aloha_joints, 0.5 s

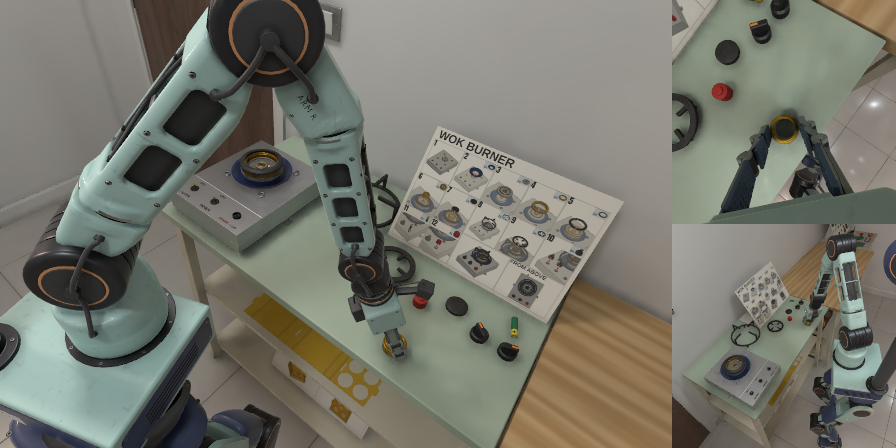R joints 65 34 4 131 17 -5 -19, 254 -395 40, 18 -30 -94, -86 -51 0, 46. Torso joints 376. Base. Camera -206 -373 739, 71 18 -68, 32 -95 7
[1.131, 0.589, 0.077, 2.283, 0.297, -0.092, -0.335, 0.34, 0.376, 0.000, 0.000, 0.000]

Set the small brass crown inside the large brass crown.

[0.923, 0.391, 0.061, 2.378, 0.277, 0.014, -0.347, 0.27, 0.376, 0.000, 0.000, 0.000]
